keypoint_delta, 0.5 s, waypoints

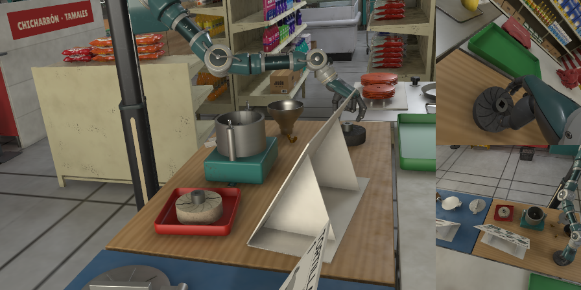R 396 500 1475, -1 100 0, 89 1 -45, 57, tips 15 11 125, 23 83 126, 6 83 125, -10 40 66, -21 39 59. Base. Camera 588, -3 36 93, 100 9 0

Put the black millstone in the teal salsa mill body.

R499530499521500489479499514t500512500i500486500m500486500r500500500l500500499 B500500500
